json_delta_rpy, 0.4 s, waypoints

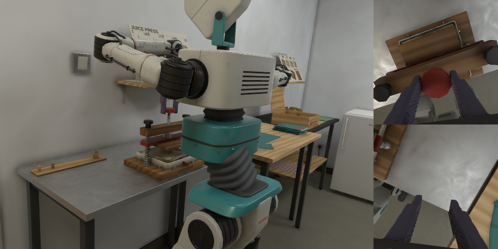R 323 -354 236, 0 1 -100, 35 -94 -1, 50. L 348 -43 245, 1 0 -100, -14 -99 0, 51. Base. Camera -505 806 450, 65 -73 -21, -74 -67 7

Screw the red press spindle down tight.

{"right": {"position": {"x": -0.1, "y": -0.1, "z": 0.3}, "rotation": {"roll": 0.0, "pitch": -0.2, "yaw": 0.3}}, "left": {"position": {"x": -0.8, "y": 0.4, "z": -0.5}, "rotation": {"roll": 0.6, "pitch": 0.7, "yaw": -46.4}, "grip": 0.51}, "base": {"forward": 0.0, "left": 0.1, "turn_left": 0.0}}
